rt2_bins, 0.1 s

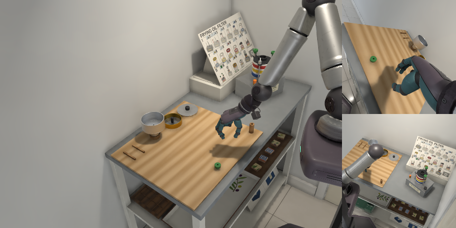R 427 -60 967, 0 -1 -100, 95 31 0, 36, tips 15 21 124, 24 73 125, 7 73 125, -10 40 66, -21 39 60. Base. Camera 198 854 1769, 39 -71 -59, -90 -42 -8

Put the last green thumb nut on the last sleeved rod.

0 130 145 121 128 127 135 159 128 128 128 128 128 128 128 128 128 128 128 128 128 128 128 128 128 128
